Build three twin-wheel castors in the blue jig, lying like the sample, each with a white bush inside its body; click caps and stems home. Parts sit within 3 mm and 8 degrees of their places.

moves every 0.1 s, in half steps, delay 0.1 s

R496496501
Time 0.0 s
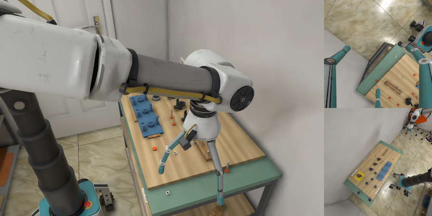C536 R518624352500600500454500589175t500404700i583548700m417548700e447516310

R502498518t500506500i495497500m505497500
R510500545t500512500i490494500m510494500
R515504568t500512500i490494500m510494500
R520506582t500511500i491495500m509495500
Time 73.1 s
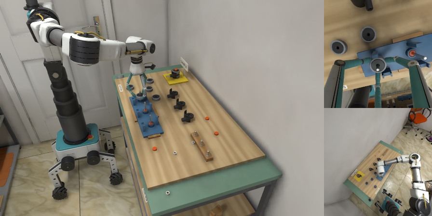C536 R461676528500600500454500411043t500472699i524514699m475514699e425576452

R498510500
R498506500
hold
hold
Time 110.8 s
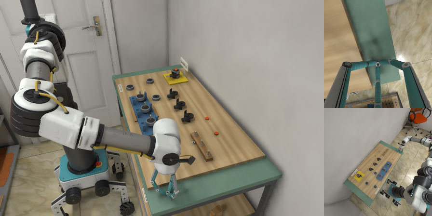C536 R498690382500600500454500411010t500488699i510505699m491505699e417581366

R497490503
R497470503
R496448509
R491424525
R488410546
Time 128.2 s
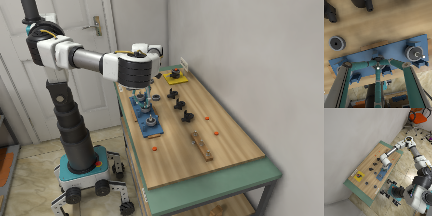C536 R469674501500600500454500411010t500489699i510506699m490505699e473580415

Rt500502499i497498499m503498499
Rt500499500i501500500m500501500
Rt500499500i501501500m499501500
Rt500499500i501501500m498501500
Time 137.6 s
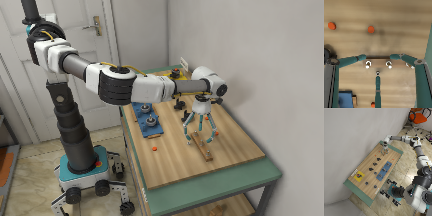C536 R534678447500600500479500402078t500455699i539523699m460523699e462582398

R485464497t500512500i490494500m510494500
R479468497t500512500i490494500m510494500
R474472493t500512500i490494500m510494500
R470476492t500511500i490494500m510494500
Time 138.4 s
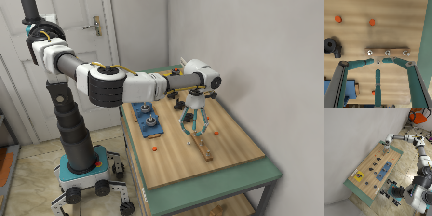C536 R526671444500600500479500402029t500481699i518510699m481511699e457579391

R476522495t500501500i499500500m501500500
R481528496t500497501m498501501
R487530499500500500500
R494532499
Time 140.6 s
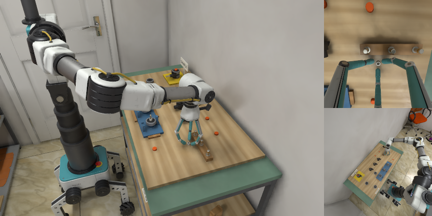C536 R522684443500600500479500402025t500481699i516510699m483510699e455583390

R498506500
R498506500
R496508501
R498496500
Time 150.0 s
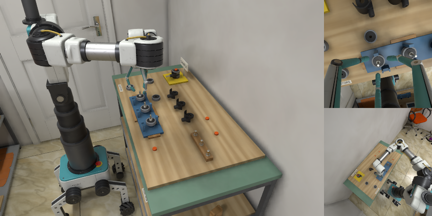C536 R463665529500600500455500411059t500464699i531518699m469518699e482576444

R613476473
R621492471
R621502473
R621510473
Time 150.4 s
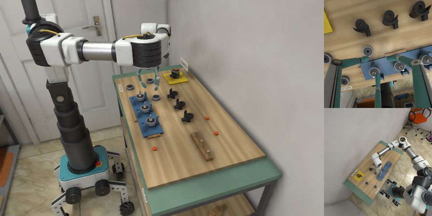C536 R481659524499600500455500411059t500464699i531518699m469518699e481574437

R619518474
R617526474
R605536477e501516506
R590544480
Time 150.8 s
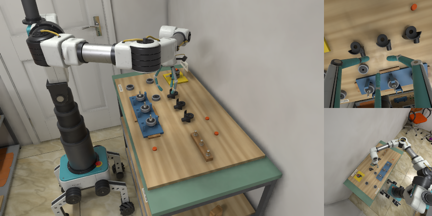C536 R503662519499600500455499411059t500464699i531518699m469518699e480577435

R561548489
R534546495
R512530497
hold
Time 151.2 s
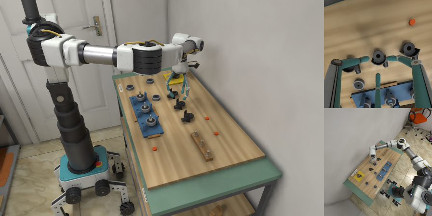C536 R516671517499600500455499411059t500464699i531518699m469518699e481581437

R498500500
hold
hold
R498510502
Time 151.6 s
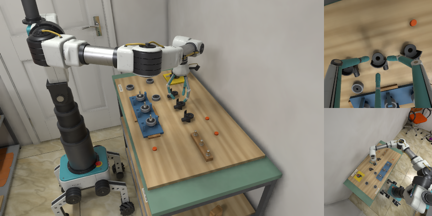C536 R516673516500600500455500411059t500464699i531518699m469518699e481581437

R498522502
R498532500
R496532501
R496532501
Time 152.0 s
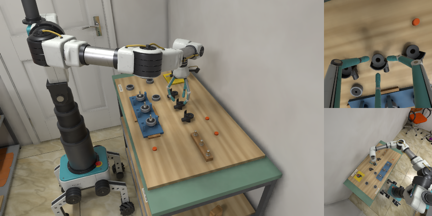C536 R517677516500600500455500411059t500464699i531518699m469518699e481583438

R497530503
R498522502500500498500
hold
hold
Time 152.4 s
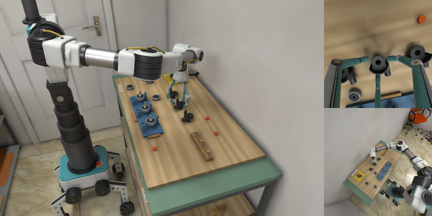C536 R516682517500600500455500411059t500464699i531518699m469518699e481586438

hold
Rt500502500i498499500m502499500
Rt500504500i496498500m504498500
hold
Rt500504500i496498500m504498500
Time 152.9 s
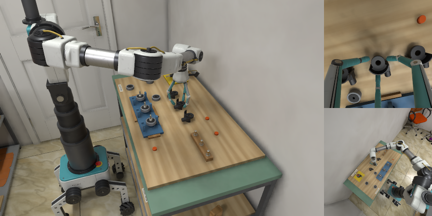C536 R517682517500600500455500411055t500466699i529517699m471517699e481586438

Rt500504500i496498500m504498500
Rt500504500i496498500m504498500
Rt500504500i496498500m504498500
Rt500500501i499499500m501499500
Rt500506499i491495498m509495498
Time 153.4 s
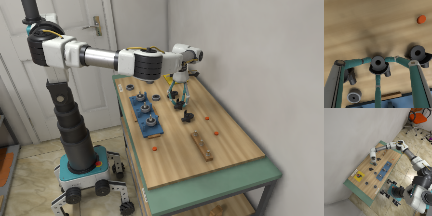C536 R517682517500600500455500411045t500472699i525515700m475515700e481586438

Rt500513496i483490495m517490495
Rt500517495i479488493m521488493
Rt500515496i479488493
Ri479487493
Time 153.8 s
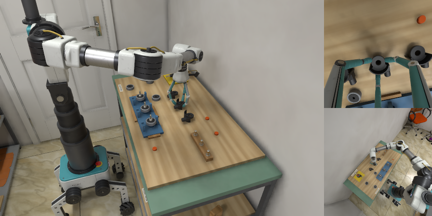C536 R517682517500600500455500411041t500474699i524515699m477513699e481586438

hold
hold
R496478501
R493456497
R485428487
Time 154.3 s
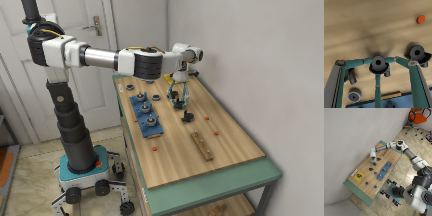C536 R516681517500600500455500411041t500474699i524515699m477513699e481586438

R471416472i480486492m520490493
R452412451
R437420436
R423432423
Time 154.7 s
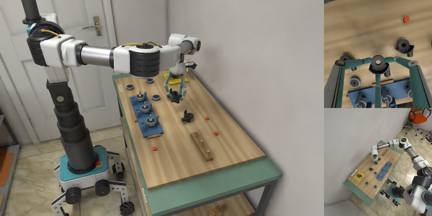C536 R511667511501600500455500411041t500474699i524514699m477513699e479579431

R418446416e457472399
R415460410e451480400
R412472409498502502500e445488400
R410484407i480486493m520491494e436498397
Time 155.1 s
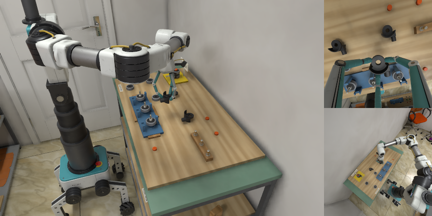C536 R497658495501600500455501411041t500474699i524514699m477513699e472574413

R410494409e430504399
R418508416e431508411
R426526426
R450536450
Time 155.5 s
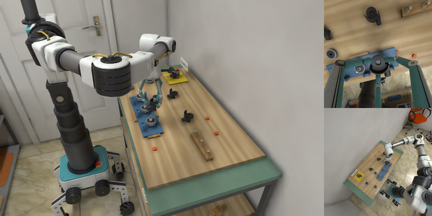C536 R482658479501600500454501411041t500474699i524514699m478514699e460574396

R467540472
R485530489
hold
hold
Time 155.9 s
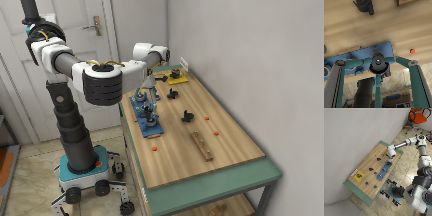C536 R477664474500600500454500411041t500474699i524514699m478514699e455576389

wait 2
R497498503500496500500
R496500501502494500500i479488493m519490494
R496504501
R496506501
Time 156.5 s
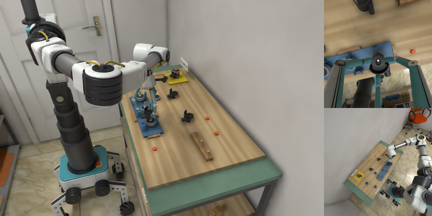C536 R476664474500600500455500411041t500474699i524514699m477514699e455577389

R496508501
R498510502
R498510502
R498510502
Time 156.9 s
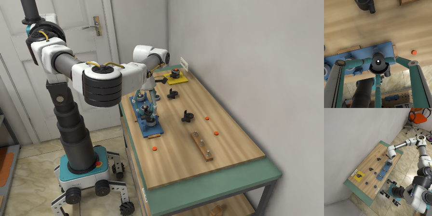C536 R476666474500600501456501410041t500474699i524514699m477514699e454577389

R498510500
R496510501
R496510501
R498510500
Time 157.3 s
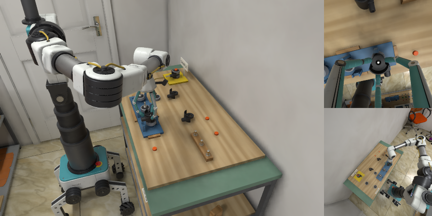C536 R476669474500600501456501410041t500474699i524514699m477514699e455578389

R498510502
R498510502
R498510502i480486493m520491494
R498510500
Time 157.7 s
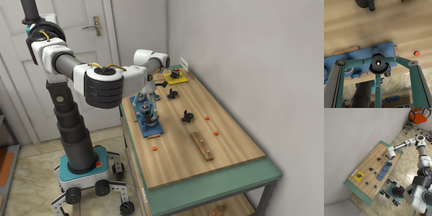C536 R476671474500600501456501410041t500474699i524514699m477514699e455579390

R496510501
R496510501
R497510503
R498510502
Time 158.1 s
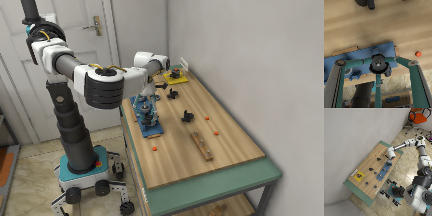C536 R476673474500600501456501410041t500474699i524514699m478514699e455580390

hold
hold
hold
hold
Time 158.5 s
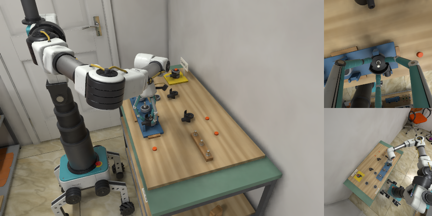C536 R476675474500600501456501410041t500474699i525514699m478514699e455580390

Rt500507498i489494497m510495497
Rt500499500i500500501m500500501
Ri501500500m499500500
Rt500499500i501500500m499501500
Rt500499500i501501499m499501499
Rt500498500i502501500m498501500
Rt500494500i505503500m494503500
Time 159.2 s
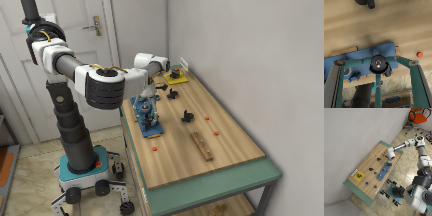C536 R476675474500600501456501410046t500471699i527515699m475515699e455580390

Rt500494500
hold
hold
Rm499500500
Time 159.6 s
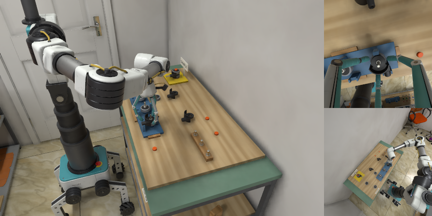C536 R476675474500600501456501410059t500465699i531518699m469518699e455580390

Rt500499500
R498486500
R498466500
R507442505e495478495
R521422510e500474500
R551424519e516470517
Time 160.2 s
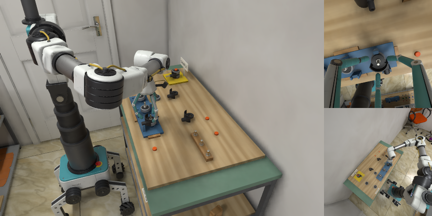C536 R477670474500600501456501410059t500464699i531518699m469518699e455579390

R585446530
R613472538
R624492542500502500500
R626506542
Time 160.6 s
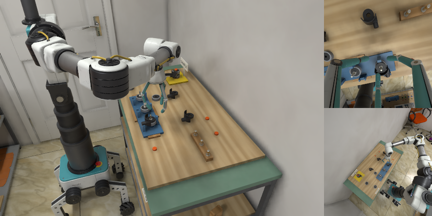C536 R490660478500600501456501410059t500464699i531518699m469518699e460575395

R624516542500504498500
R619528539
R611540537500502498500e544518576
R584548528
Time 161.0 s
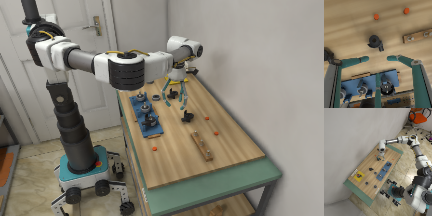C536 R513662485499600500454500411059t500464699i531518699m469518699e470576409

R553550519
R525542509
R507524503
hold
